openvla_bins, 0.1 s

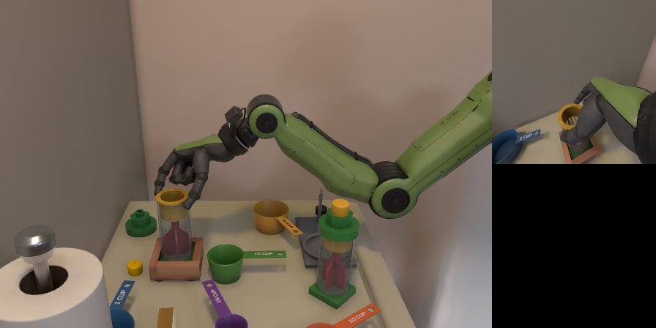R -133 58 832, -40 90 -14, -78 -26 56, 42, tips 17 8 124, 15 86 125, 6 45 63, -10 43 56. Base. Camera 553, 0 -91 -41

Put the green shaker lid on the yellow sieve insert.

128 128 128 128 128 128 131 128 128 128 128 128 128 128 128 129 128 128 128 128 128 128
